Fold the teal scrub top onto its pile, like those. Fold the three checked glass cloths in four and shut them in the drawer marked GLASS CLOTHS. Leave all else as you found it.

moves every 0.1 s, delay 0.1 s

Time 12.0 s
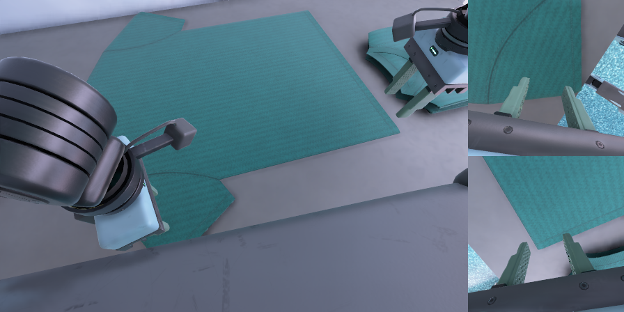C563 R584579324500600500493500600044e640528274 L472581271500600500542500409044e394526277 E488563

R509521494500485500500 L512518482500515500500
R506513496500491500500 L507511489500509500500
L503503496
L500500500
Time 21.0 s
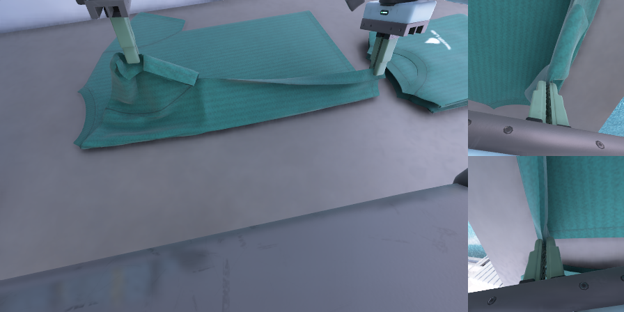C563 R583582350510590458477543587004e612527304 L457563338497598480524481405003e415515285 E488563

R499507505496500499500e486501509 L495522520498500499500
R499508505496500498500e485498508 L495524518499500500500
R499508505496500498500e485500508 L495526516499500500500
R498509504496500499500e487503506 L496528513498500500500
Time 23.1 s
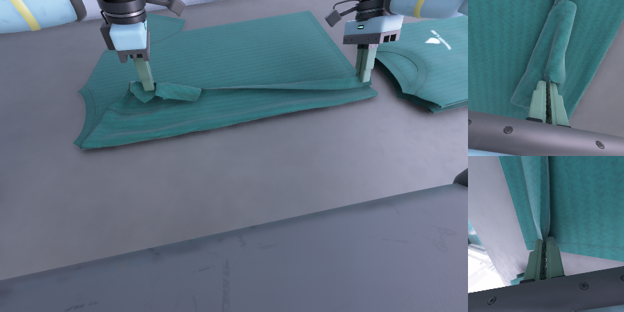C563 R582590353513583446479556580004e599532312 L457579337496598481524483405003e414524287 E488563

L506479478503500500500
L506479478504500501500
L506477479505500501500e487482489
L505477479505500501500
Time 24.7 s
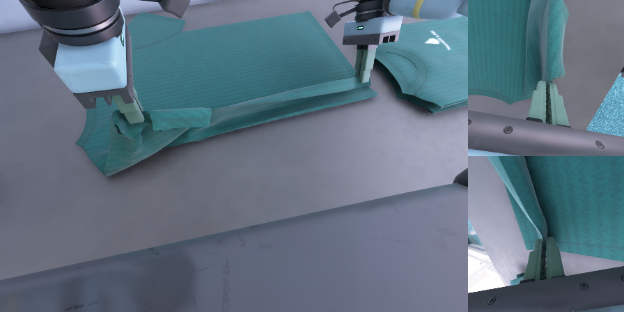C563 R582591353513583446479556580004e599532312 L466559302493600498525500403003e398506274 E488563

L498501507
L496504518
L495507525500500501500
L495508526
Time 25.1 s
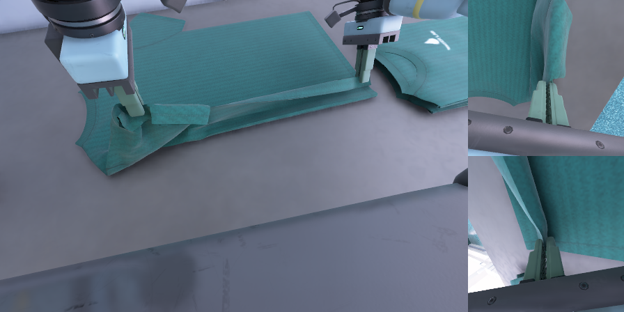C563 R582591353513583446479556580004e599532312 L464561309493600498525500403003e400508276 E488563

L495509524500500500500
L495511522498500500500
R500500500499500500500 L495513521497500500500
L495515520496500499500e508507507
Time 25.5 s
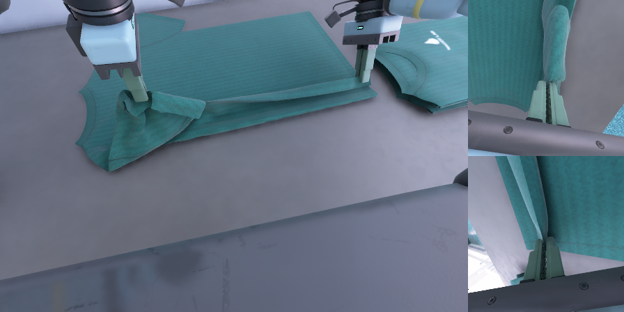C563 R582591354513583445479556580004e598532312 L462565319493600495525497403003e402513279 E488563

L495516519496500499500e507508506
L495517518496500499500
L495519518495500499500
L495518519496500499500
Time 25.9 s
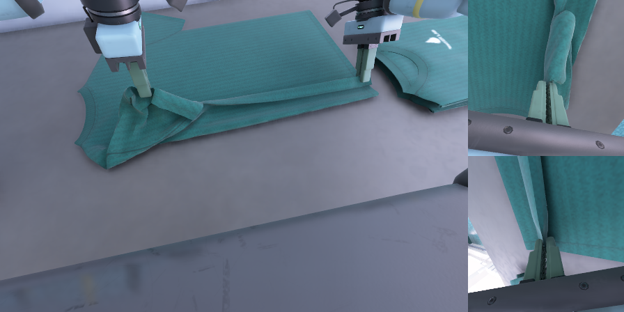C563 R582590353513583445479557580004e598532312 L460572327495599487525489404003e406517282 E488563

L495518518496500499500
L495516518495500499500
L495516519495500499500
L495517520496500499500
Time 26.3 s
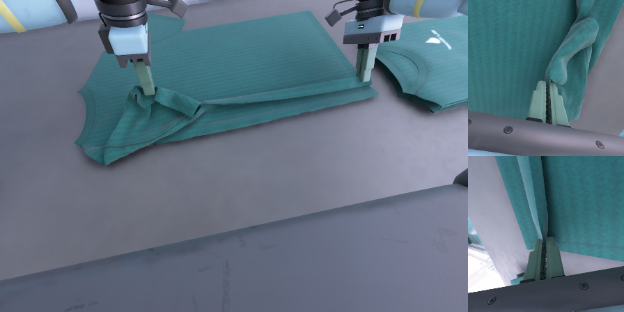C563 R582590353513582445479557580004e598532312 L458580335496598480525481405003e412523286 E488563

L495516519496500499500
L495516519495500499500
L495516519495500499500
L496516519496500499500
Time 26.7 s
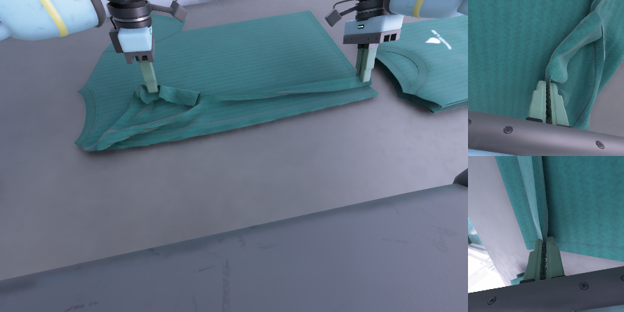C563 R582590353513582445479557580004e598532312 L456587344499596472524473407003e423530290 E488563

L497511514497500499500
L498505506
hold
hold
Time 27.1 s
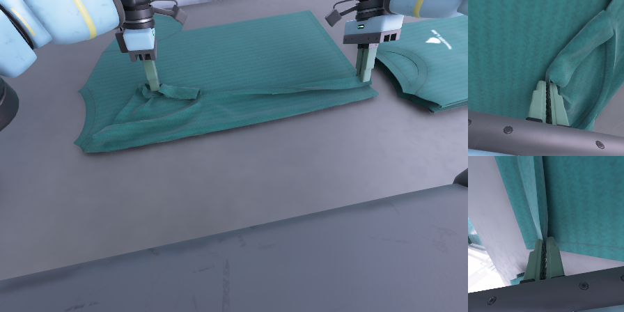C563 R582590353513582445479557580004e598532312 L455590348499595470524471407003e430533292 E488563

hold
hold
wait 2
L498500506503500501500
L496500512507500502500
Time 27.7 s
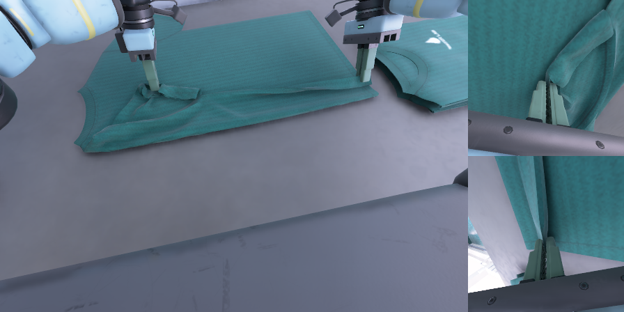C563 R582590353513582445479557580004e598532312 L455590348499595470524471407003e430533292 E488563

L496500514508501502500e499494499
L495501514508501502500e498493498
L496501514509500502500
R500501500 L496501513508500502500
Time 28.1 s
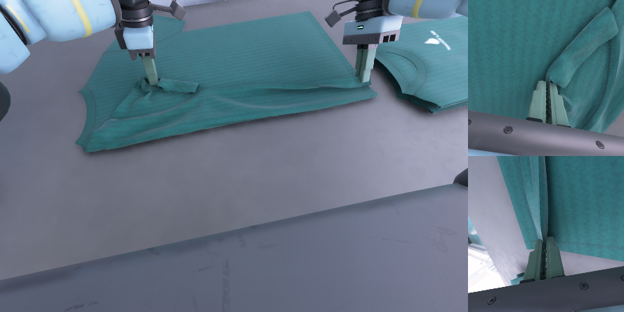C563 R582591353513582445479557580004e598532312 L452591355496599484524485404003e428531292 E488563

L497500508505500501500
hold
hold
hold
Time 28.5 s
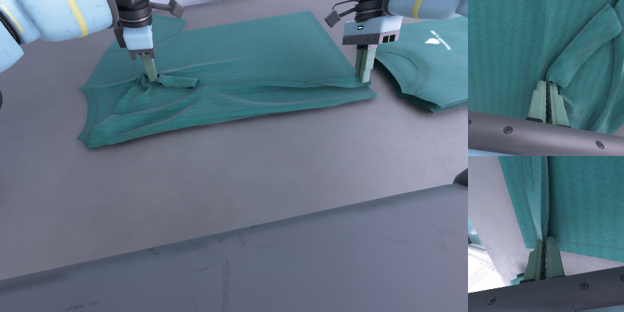C563 R582591354513582445479557580004e598532312 L452591357495599488524490404003e428531291 E488563

R500497498502500500500 L502489492502500501500
R501494497504500500500 L504477483503500501500
R502493495505500501500 L505472479503500500500
R501494494504500501500 L506474478502500500500
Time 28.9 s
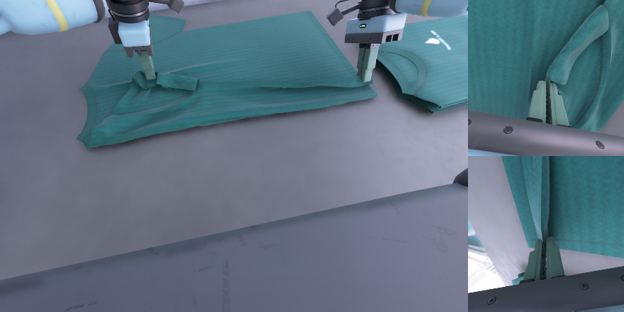C563 R582589352513585449479552583004e603530310 L453583351494599492525494403003e418525289 E488563

R501494495504500501500 L506476478502500501500
R502494495504500501500 L506477477503499501500e483480491
R502494494504500501500 L506477477503499501500
R502494493504500501500 L506478476502500500500
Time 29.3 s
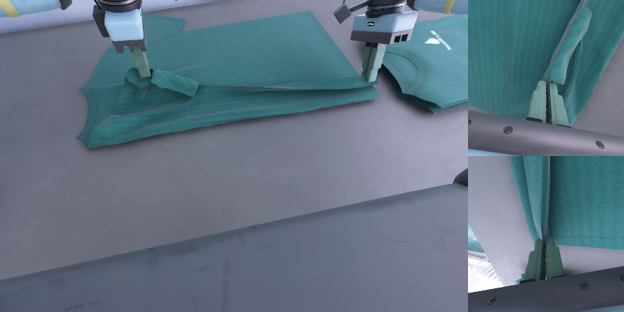C563 R583586350512588455478547586004e609528306 L456572341492600497526499403003e410517284 E488563

R502494493504500501500 L507479475501500500500
R502494493505500502500 L507479475501500500500
R502494492505500502500 L507478474
R502494491505500501500 L507478472e492483490
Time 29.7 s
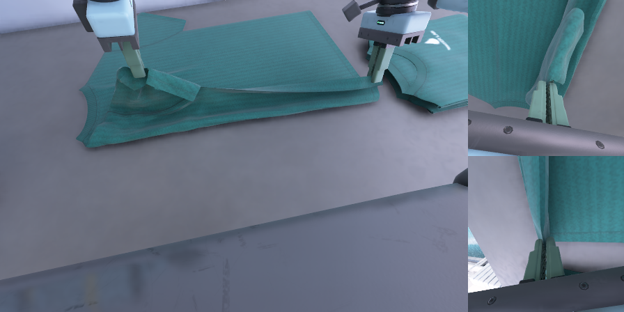C563 R584584346510592462477540589004e616526301 L459563329492600499525501403003e405511280 E488563

R502494491505500501500 L507479471
R503495491505500502500 L507481471
R503496491505500502500 L508486471
R503498490505500501500e514495488 L508492471
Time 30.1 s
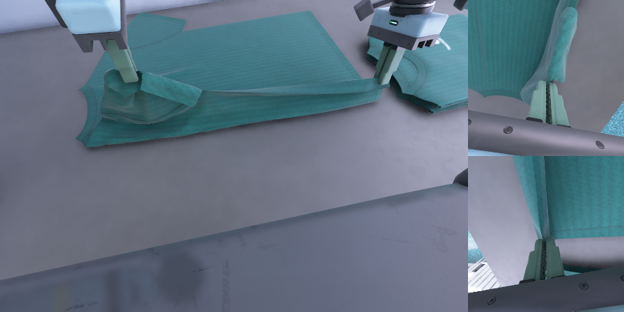C563 R585582343508594468477533591004e621525297 L462555318492600499525501403003e402506277 E488563

R502500491506500501500e512497487 L508499472
R502502491506500502500 L508506473
R503505491506500502500 L508513473
R503506492506500502500 L508519473e496504499
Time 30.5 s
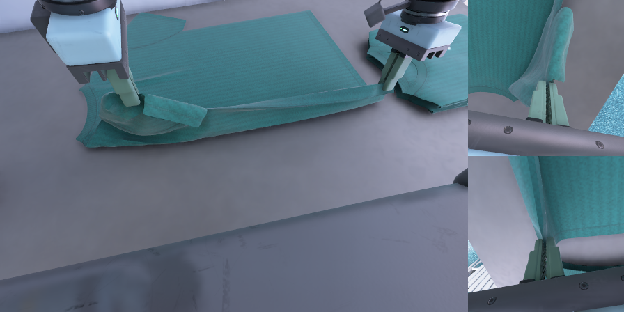C563 R586582338506597478476523594004e629525290 L466557304492600499525501403003e399505274 E488563

R502506492507500502500 L507522473e497502499
R502507491507500502500 L507524473
R502507491506500502500 L508524473
R502507492506500502500 L508523474
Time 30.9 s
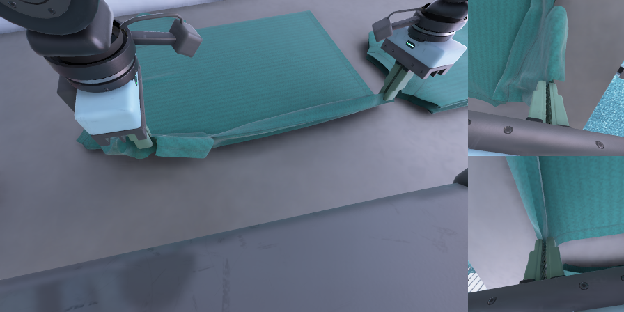C563 R587586334503599488475513596004e635527283 L469568292492600499525501403003e399507275 E488563

R502506492505500501500 L507522475
R502506491503500501500 L507521474
R502506491503500501500 L507521474
R503506492503500501500 L506522475e506505506
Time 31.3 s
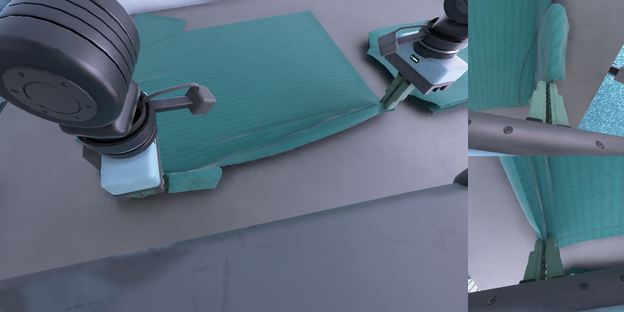C563 R587588331502600494475506597004e638529278 L472577281492600499525501403003e401511277 E488563

R503506492503500501500 L506522475
R502506491503500501500 L507522476
R502506492503500501500 L507522476
R502506493503500501500 L506521478
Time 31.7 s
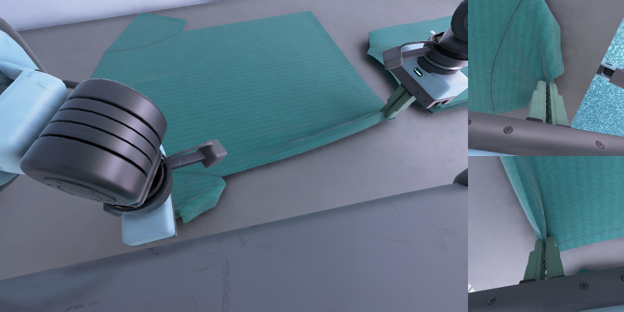C563 R588591327500600499475501597004e641531273 L475587270492600499525501403003e405515281 E488563

R501503495 L503513486
hold
R500500500 L500500499499500499500
L500500500
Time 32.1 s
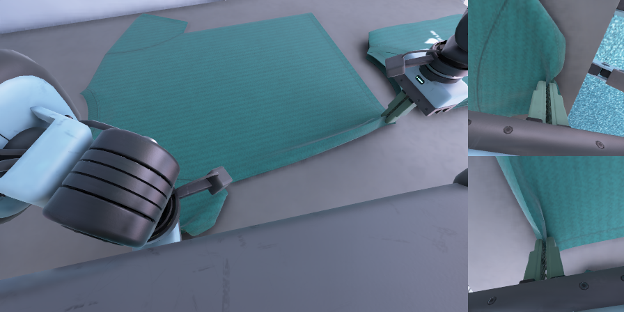C563 R589592326500600500475500597004e642531271 L476591267492600498525500403003e407517282 E488563

hold
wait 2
L501501497500500500510
L502501495500500500520
L502501495
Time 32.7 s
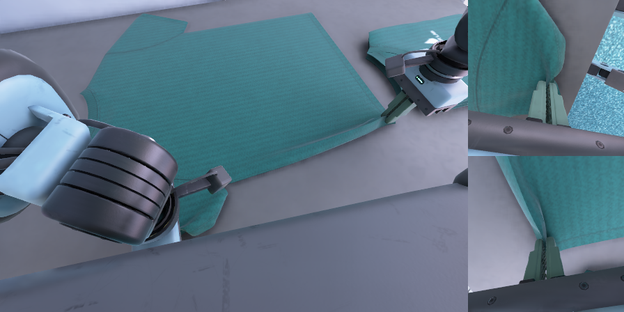C563 R589592326500600500475500597004e642531271 L476591266493600498525500403012e407517283 E488563

L501501496500501500516
hold
L500499499500500500506
L499491501
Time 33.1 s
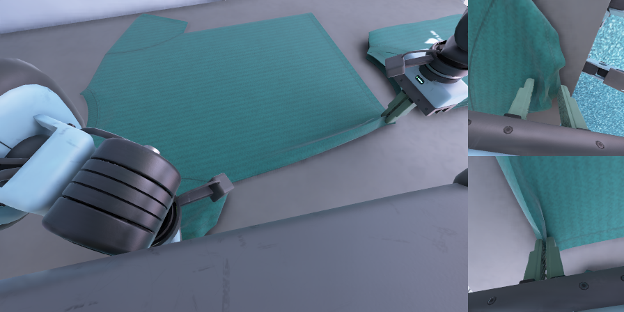C563 R589592326500600500475500597004e642531271 L476591264492600498525500403041e408517283 E488563

L496483504500500501503
L493483505500497501500e490486492
L492488505500494501500e491489492
L490494505500490501500e489494492
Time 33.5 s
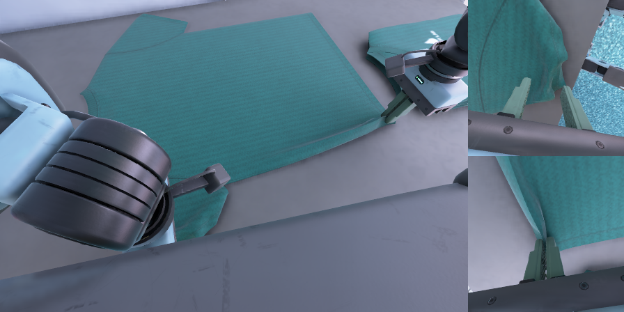C563 R589592326500600500475500597004e642531271 L474585266492600498528500404044e404513280 E488563

L488498505499485502500
L487500504499483502500
L486501504499484502500
L484502504499484502500
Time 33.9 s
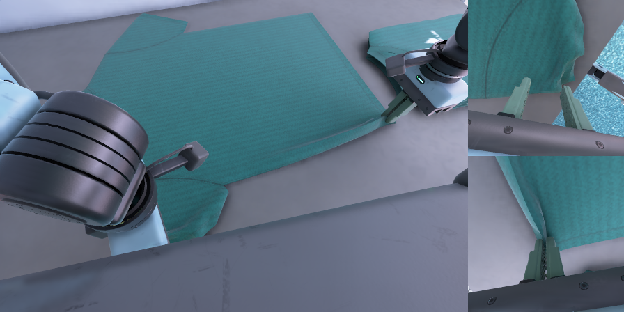C563 R589592326500600500475500597004e642531271 L470584268490599495545500411044e400512278 E488563

L483502504499483502500
L482503503499483502500
L482504503499485501500
L488503502499491501500
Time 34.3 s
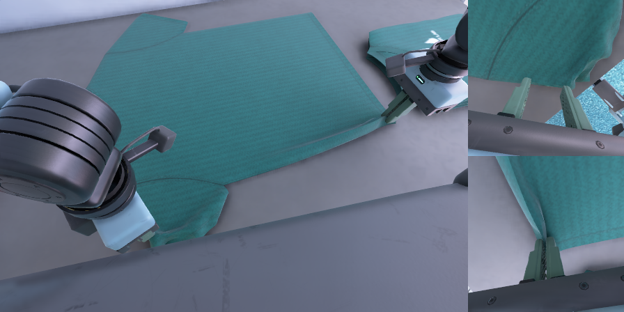C563 R589592326500600500475500597004e642531271 L461585269489599490569500427044e391514271 E488563

hold
hold
hold
L500504501
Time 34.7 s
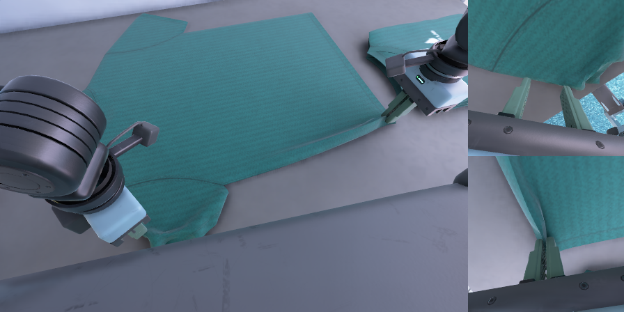C563 R589592326500600500475500597004e642531271 L459585270489599489572500431044e390514271 E488563

L499509503
L499511504e501504502
L499511504
L499511503
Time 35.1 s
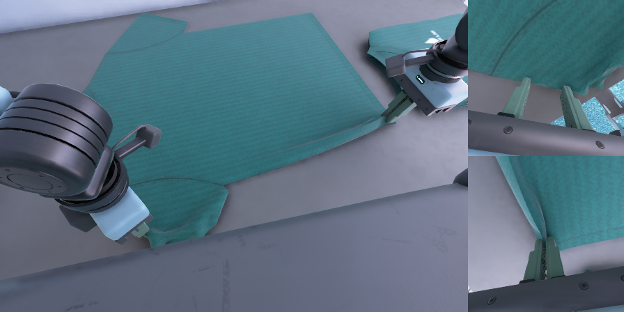C563 R589592326500600500475500597004e642531271 L459589271489599489572500431044e391516272 E488563

L500510503501499499500
L500506502
L499502501500500500500
L500500500
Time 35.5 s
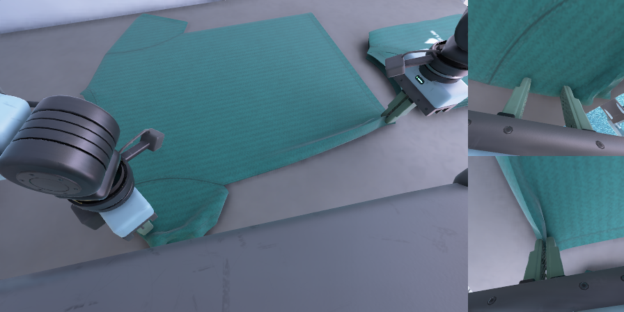C563 R589592326500600500475500597004e642531271 L459593272490599490573500431044e390518272 E488563

hold
hold
L500501500
L499502500
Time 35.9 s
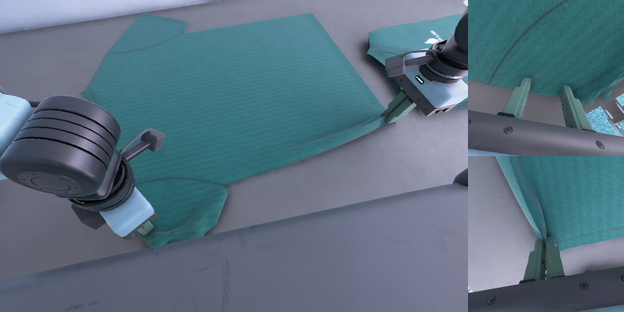C563 R589592326500600500475500597004e642531271 L459593272490599489572500431044e390518272 E488563

L499502499
L500502499
L500503500
L500503500
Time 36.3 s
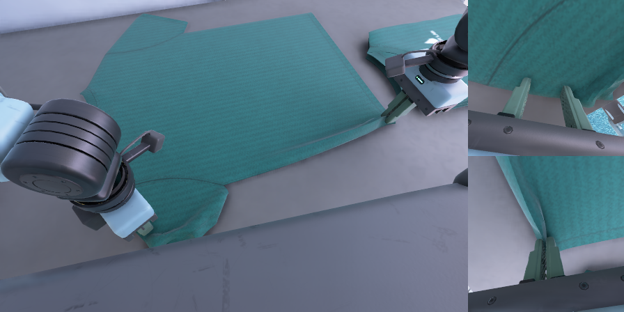C563 R589592326500600500475500597004e642531271 L459594272490599490572500431044e390519272 E488563

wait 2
L499503500500500500493
L499503501
L498502501500500500495
L498502502
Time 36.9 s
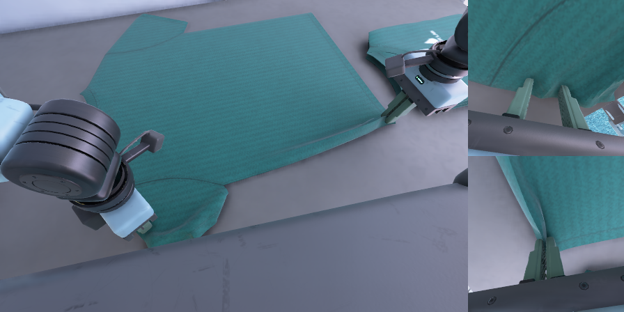C563 R589592326500600500475500597004e642531271 L458594272490599490572500431037e390519272 E488563

L498503502500500500494
L498503501
L498502501499500500495
L497502502
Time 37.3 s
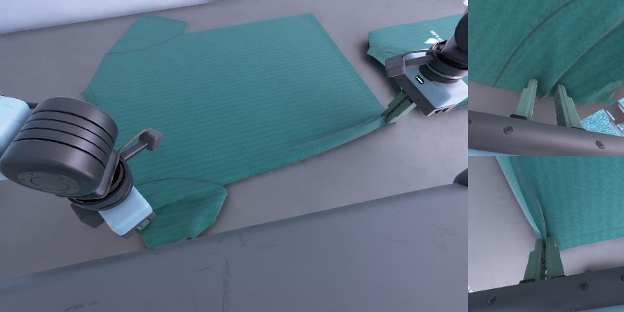C563 R589592326500600500475500597004e642531271 L458594273490599490572500431022e389519271 E488563

L497503502500500501494
L498503501
L498503501500500500494
L497502502
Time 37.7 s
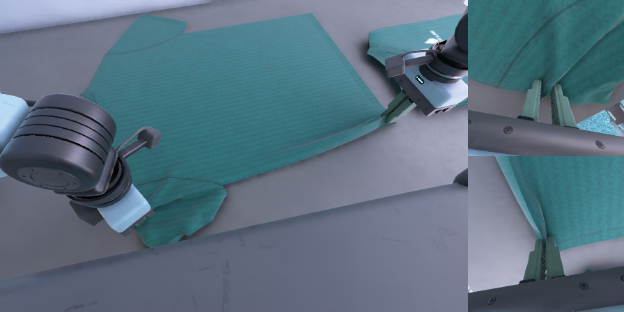C563 R589592326500600500475500597004e642531271 L457594273490599490572500431016e389519271 E488563

L497502501500500500496
L498503501
L498503501
L497502502
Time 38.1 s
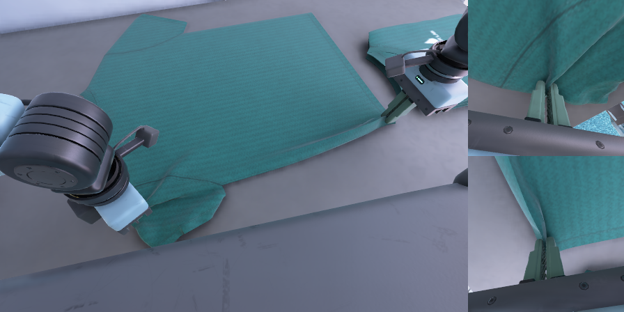C563 R589592326500600500475500597004e642531271 L456594274490599490573500431006e388519270 E488563

hold
hold
L499503500
hold
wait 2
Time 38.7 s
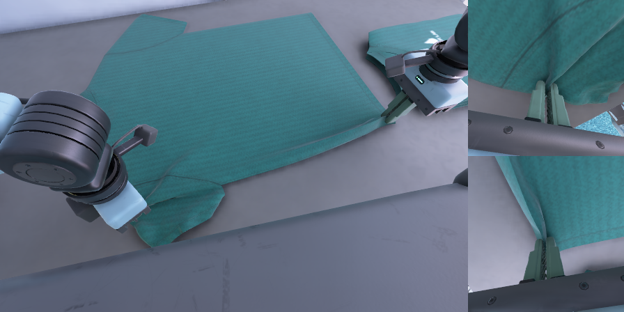C563 R589592326500600500475500597004e642531271 L456594275490599490572500431006e387519270 E488563

R500498500 L499498500499500501500
R501497499 L499493499
R501496499 L499490499
R501496499500499499500 L499490499
L500494499
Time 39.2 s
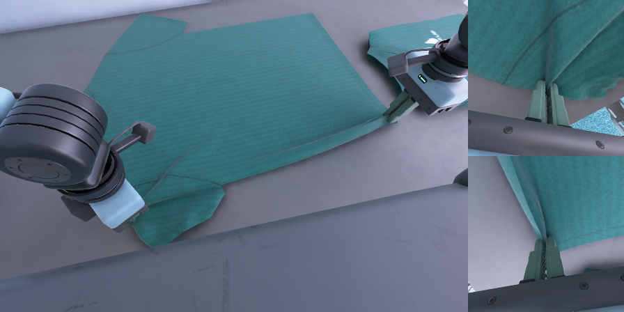C563 R589590325500600500475500597004e642531270 L455590274490599489573500431005e387517269 E488563

R500499500500500500500 L500498500
hold
hold
hold
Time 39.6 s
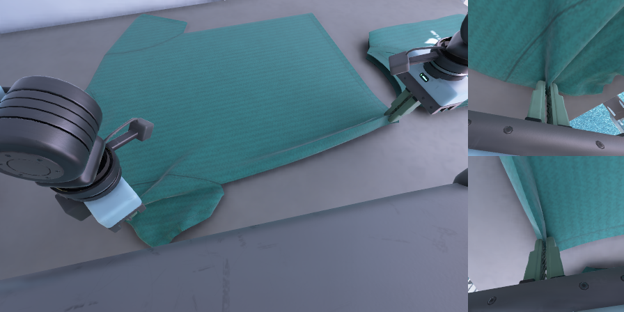C563 R589590325500600500475500597004e642531270 L455589274489599489572500431005e387517269 E488563

B492500500
B478499500
B463498500
B452498500
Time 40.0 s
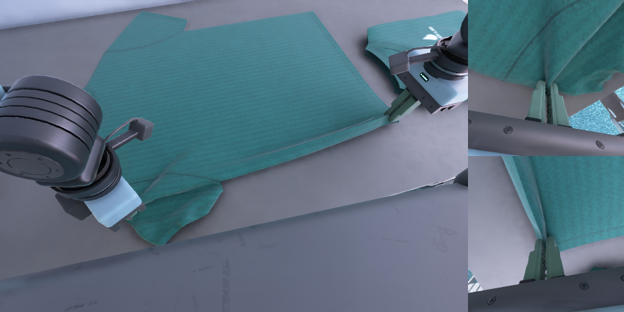C563 R589590325501600499475501597004e642531270 L455590274490599489572500431005e387517268 E488563

B446498500
B447497500
B452497500
B463498500
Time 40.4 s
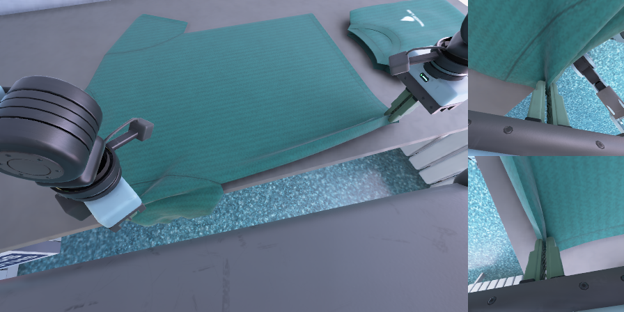C563 R589590325500600500475500597004e642531271 L455589274489599489572500431005e387517269 E488563

B479499500
hold
L499501503499500500500
hold
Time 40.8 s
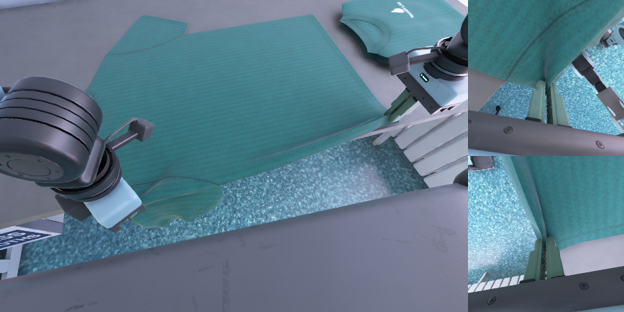C563 R589590325500600500475500597004e642531270 L455589274489599489572500431005e387517269 E488563

hold
hold
hold
hold
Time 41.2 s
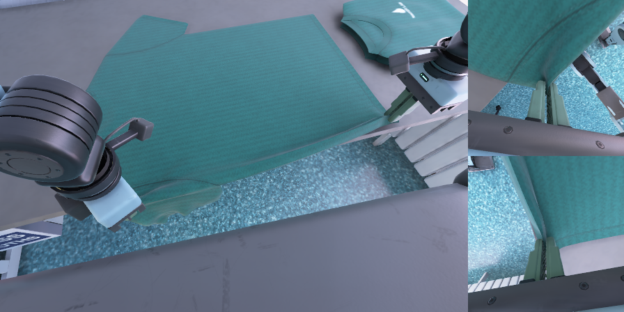C563 R589590325500600500475500597004e642531270 L455589274489599489572500431005e387517269 E488563

hold
hold
hold
hold
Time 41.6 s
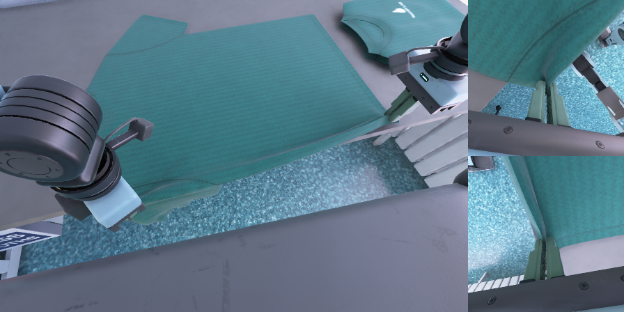C563 R589590325500600500475500597004e642531271 L455589274489599489572500431005e387517269 E488563

hold
hold
hold
R499498503498500499500 L498493507498500500500
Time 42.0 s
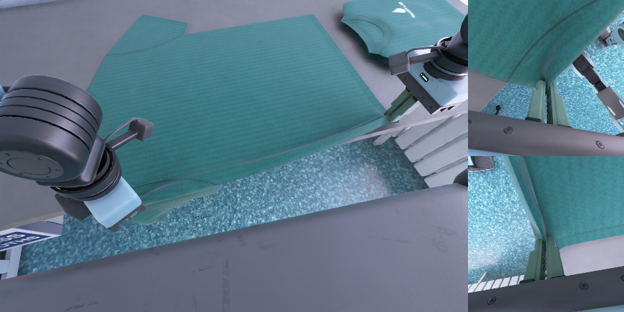C563 R589590325500600500475500597004e642531270 L455589274489599489572500431005e387517269 E488563

R499496506496500499500 L496486514497500499500
R498495508495500499500 L495483517496500499500
R498495507495500499500 L495484517496500499500
R498495507495500498500 L496484518497500499500
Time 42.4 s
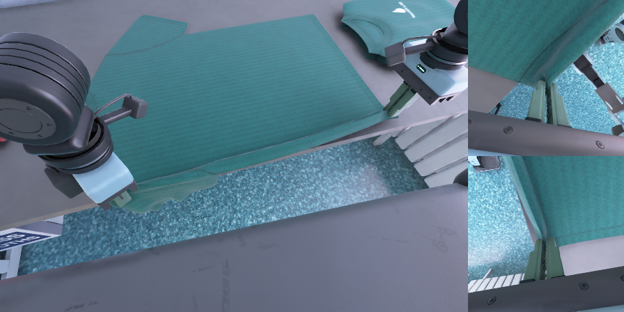C563 R589588328502600493475508596004e639530276 L454583281491598483572495431005e386515267 E488563

R498495508495500498500 L495485517497500499500
R498494508495500499500 L495485517496500499500
R498494507494500499500 L495485518496500499500
R498494508494500498500 L496484518496500499500
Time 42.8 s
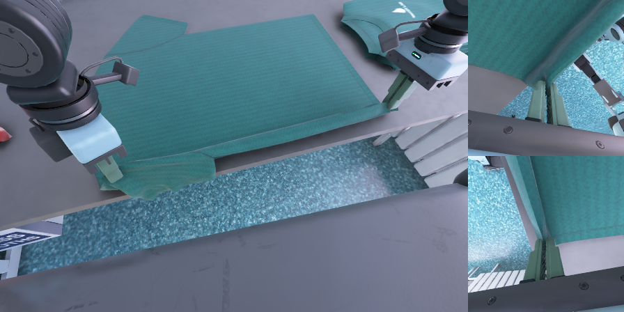C563 R588586331504599486475515596004e637529281 L452577287493597478572490432005e386514267 E488563

R498494508494500498500 L496483518496500499500e506493503
R498494508495500498500 L495483519496500499500e506492503
R499494508495500498500 L495485519496500500500
R498495507494500499500 L495490519496500500500
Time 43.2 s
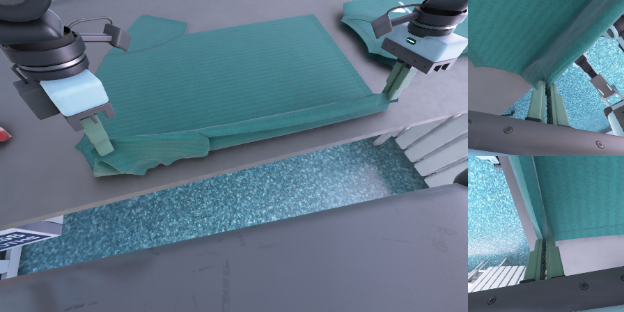C563 R587583335506597477476524594004e632527287 L450569296494596472572484432005e388512268 E488563

R498498507494500499500 L495495518496500499500
R498500508494500498500 L495501518496500499500
R498503507494500498500 L495507517496500499500
R498505507495500498500 L495513517496500499500
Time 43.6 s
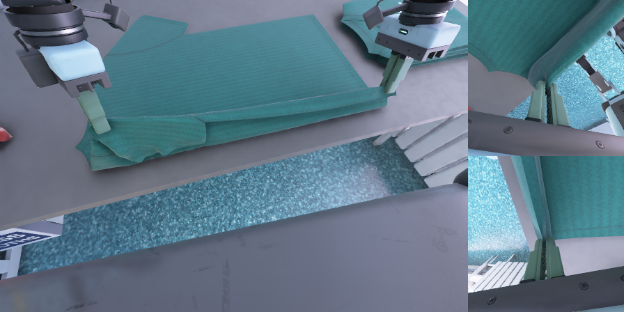C563 R586583338508594467476534591004e625526294 L448568305496594465572478434005e393514273 E488563

R498506507495500498500 L495517517496500499500
R498507508495500499500 L496519517496500499500
R498507508495500499500 L496519517496500500500
R498507507495500498500 L495518517497500500500e511508509
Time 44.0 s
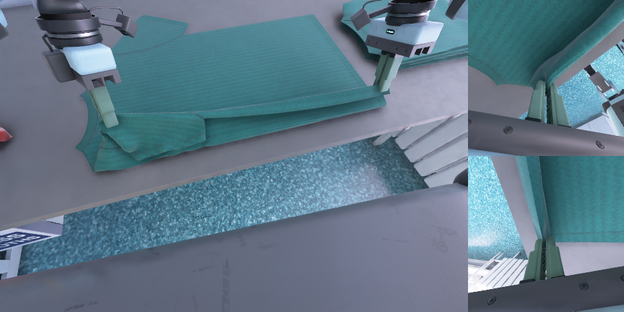C563 R585585341510591461477540589004e621527298 L446575311497591459571473435005e395518276 E488563

R498506507495500498500 L495516516497500499500
R498506507495500499500 L496516516496500499500
R499507507494500499500 L496517517496500499500
R499506507494500498500 L496516517497500499500
